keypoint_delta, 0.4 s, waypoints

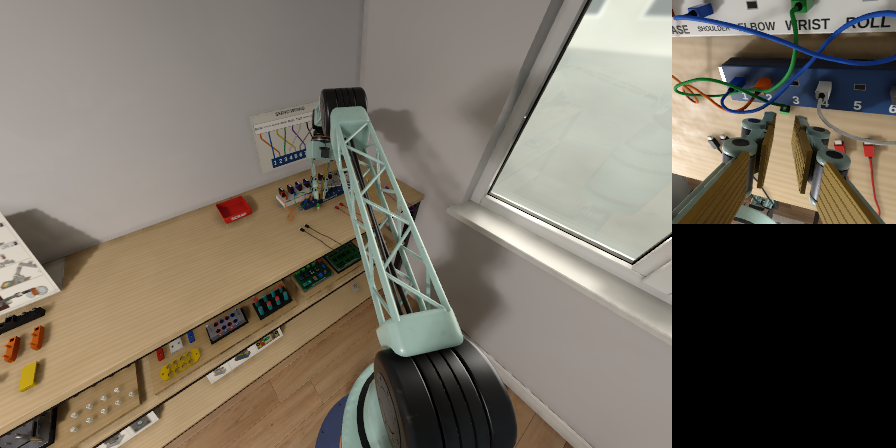R -80 685 956, -4 86 -51, 89 26 36, 20. Base. Camera 752, 0 68 73, 100 0 0

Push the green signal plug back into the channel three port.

R496526484501500500503499498 B500500500
